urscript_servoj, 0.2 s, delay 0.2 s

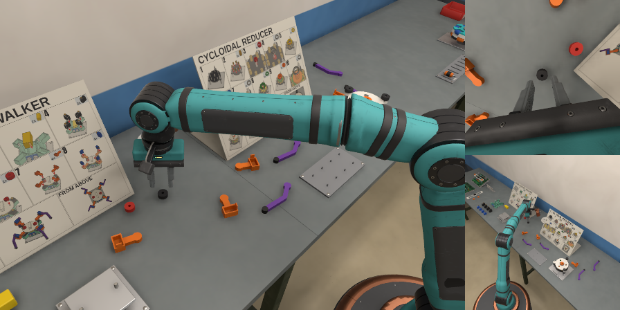R joints -51 20 79 0 81 72, 564 618 57, 0 0 -100, 35 94 0, 33. Base. Camera -38 772 741, 63 -36 -69, -43 -90 7
servoj([-0.8871, 0.3459, 1.3787, -0.0007, 1.4112, 1.2495])
rq_move(179)
set_base([0.000, 0.000, 0.0000])

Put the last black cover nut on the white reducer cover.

servoj([-0.8860, 0.3470, 1.3980, -0.0005, 1.3924, 1.2484])
rq_move(172)
set_base([0.000, 0.000, -0.0001])
